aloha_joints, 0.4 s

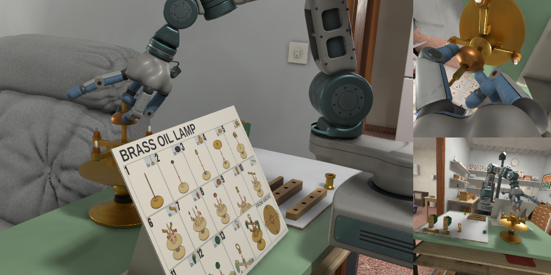R joints 5 -41 8 108 0 39 -104, 593 254 226, 34 25 -91, -75 65 -10, 47, tips 0 -74 158, -23 0 99, 0 -8 141, -124 0 137. Torso joints 589. Base. Camera -136 1074 498, 52 -81 -26, -84 -55 4
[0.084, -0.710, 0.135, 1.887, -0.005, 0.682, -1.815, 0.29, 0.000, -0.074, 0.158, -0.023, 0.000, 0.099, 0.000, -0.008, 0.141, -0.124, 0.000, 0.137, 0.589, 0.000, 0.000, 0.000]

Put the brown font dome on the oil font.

[0.093, -0.723, 0.196, 1.967, 0.000, 0.539, -1.814, 0.20, 0.000, -0.063, 0.159, -0.023, 0.000, 0.099, 0.000, -0.016, 0.134, -0.125, 0.000, 0.136, 0.589, 0.000, 0.000, 0.000]
